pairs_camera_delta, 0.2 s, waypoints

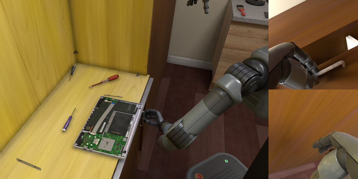R 316 -408 1185, -4 77 63, -50 -56 66, 96, tips 17 -13 122, 29 106 124, 6 107 125, -18 107 121. L 57 168 1390, -93 -4 37, -32 60 -74, 2, tips 17 -42 123, 25 -60 126, 6 -61 126, -14 -60 122. Camera 1582, 4 -77 -63

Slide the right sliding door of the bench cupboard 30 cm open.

R: position x=+0 y=+0 z=-1 rotation rx=+0.1 ry=+0.1 rz=+0.1 | L: position x=-14 y=+38 z=-45 rotation rx=+0.1 ry=-0.4 rz=+0.1 grip=-2 thumb thumb_x=+3 thumb_y=-19 thumb_z=-9 index index_x=-1 index_y=+18 index_z=-7 middle middle_x=+0 middle_y=+10 middle_z=-4 ring ring_x=+1 ring_y=+7 ring_z=-2
